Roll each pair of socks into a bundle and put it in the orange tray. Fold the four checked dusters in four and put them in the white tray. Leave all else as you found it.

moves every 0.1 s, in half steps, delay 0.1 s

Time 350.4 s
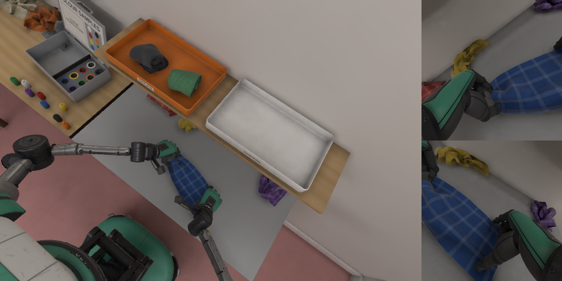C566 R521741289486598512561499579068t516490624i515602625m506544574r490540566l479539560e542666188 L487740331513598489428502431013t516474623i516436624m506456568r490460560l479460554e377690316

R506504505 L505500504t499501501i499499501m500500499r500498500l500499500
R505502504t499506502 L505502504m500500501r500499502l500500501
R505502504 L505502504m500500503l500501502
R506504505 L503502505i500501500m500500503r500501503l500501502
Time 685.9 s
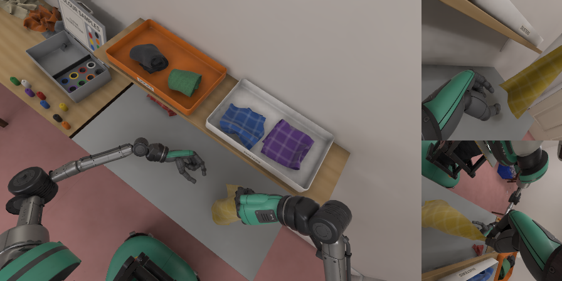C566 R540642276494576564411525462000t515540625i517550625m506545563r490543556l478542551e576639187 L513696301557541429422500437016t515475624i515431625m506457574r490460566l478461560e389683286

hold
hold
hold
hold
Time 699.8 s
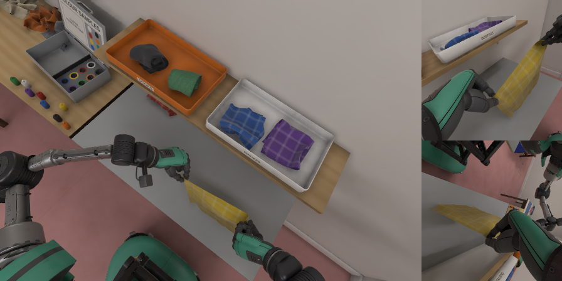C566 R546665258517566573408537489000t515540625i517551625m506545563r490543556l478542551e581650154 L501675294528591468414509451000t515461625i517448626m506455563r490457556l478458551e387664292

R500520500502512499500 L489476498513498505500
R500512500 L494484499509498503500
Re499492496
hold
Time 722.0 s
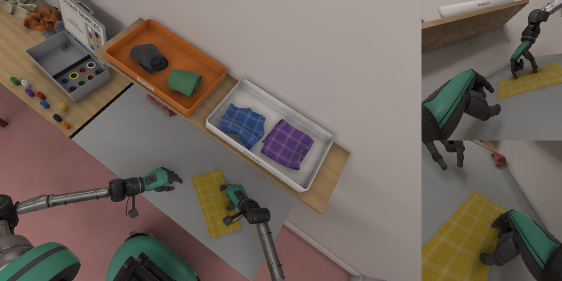C566 R544740288484599495467499595044t515506624i515587625m506544574r490541566l479539559e572676186 L493728300561579504431556454017t515476625i515430626m506457574r490460566l479461559e367686265

R502506486498530511500t502499500
R502508486498530511500
R501506487501532512500t502499501
R501506487501532512500
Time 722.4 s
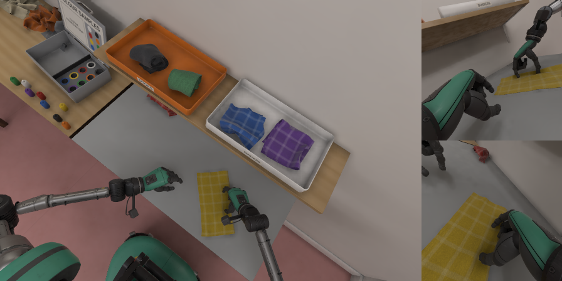C566 R544740286475597499493499600044t516506624i515587625m506544574r490541566l479539559e574677181 L493728300561579504431556454017t515476625i515430626m506457574r490460566l479461559e367686265

R498508487501530512500
R496508488501530512500t501499500
R496506488501532512500i500501500
R496506488504532512500
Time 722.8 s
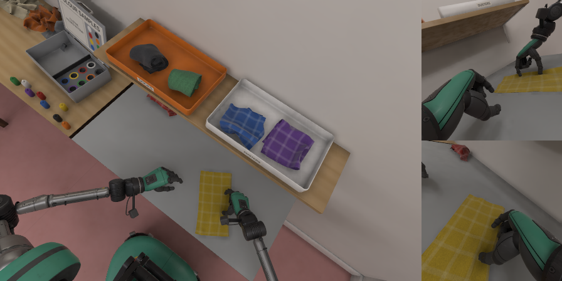C566 R544740284468595505513499599044t517506625i515587625m506544574r490541566l479539559e574678176 L493728300561579504431556454017t515476625i515430626m506457574r490460566l479461559e367686265

R496506488505532511500
R497506485505530511500
R495506486505530511500
R495506489505532511500
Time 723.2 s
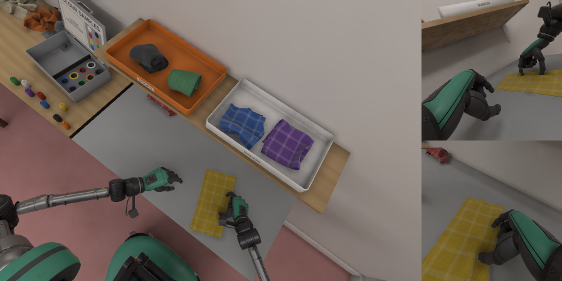C566 R543740282463592515535499594044t518506625i515587625m506544574r490541566l479539559e574681170 L493728300561579504431556454017t515476625i515430626m506457574r490460566l479461559e367686265

R494506492506524508500
R497504495502512503500t499498499
hold
hold
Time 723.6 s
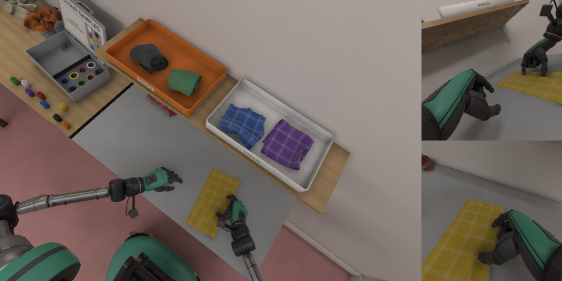C566 R543741280460588525552499585044t519506625i515588625m506544574r490541566l479539559e572685166 L493728299561579504431556454017t515476625i515430626m506457574r490460566l479461559e367686265

hold
Rt499499500 L514500495494496502500t500502500i500498500
Ri499500500 L529502492487492506500t500508500i500492500
L540502491480488509500t500513500i500487500
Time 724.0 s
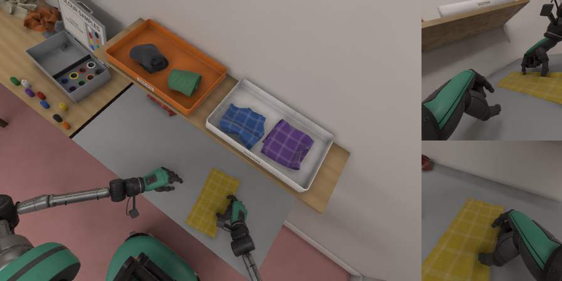C566 R543741280461588526553499585045t518505624i515587625m506544574r490541566l479539559e572685166 L494728299561579503431555452018t515476625i515430626m506457574r490460566l479461559e368687265

L549502490476484512500t500512500i500488500
Rt499500500 L552502488475484513500
Rt500501501 L552502488474484511500
L551504489474484511500
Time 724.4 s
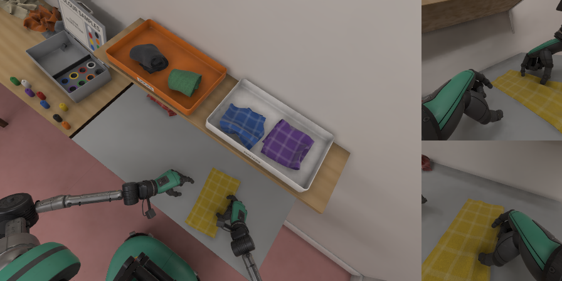C566 R543741280461588526553499585045t518505624i515587625m506544574r490541566l479539559e572685166 L503729297554584496433540437038t515489625i515416626m506457574r490460566l479461559e377695268

L551508489476484512500
Rt499501500 L551510489477484509500
L548514488476482507500
L546518490475482506500
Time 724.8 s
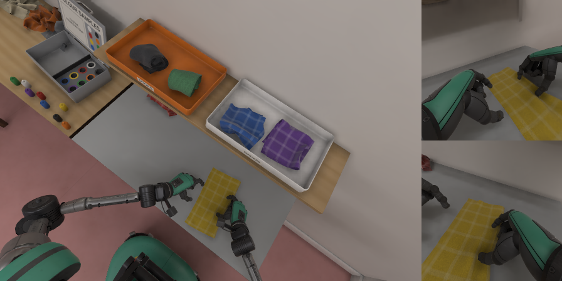C566 R543741280461588525553499585045t518506625i515587625m506544574r490541566l479539559e572685166 L514731294549586486439522424039t515490625i515416626m506457574r490460566l479461559e392704268

L544520489475482506500
L535524490480486502500
Ri500499500 L527524493486490500500
L515516497493494500500
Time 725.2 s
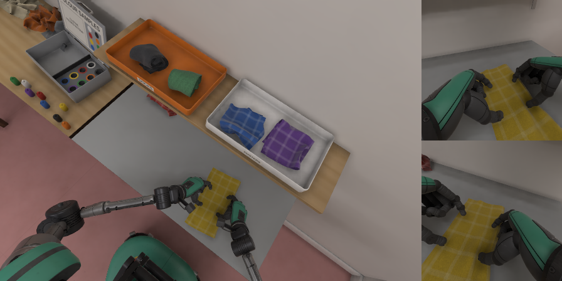C566 R543741280461588525553499585045t518506624i515587625m506544574r490541566l479539559e572685166 L524735291548584476449505414039t515490625i515416626m506457574r490460566l479461559e405711265

hold
hold
hold
Rt499502500i501500501 L498502501
L500506500
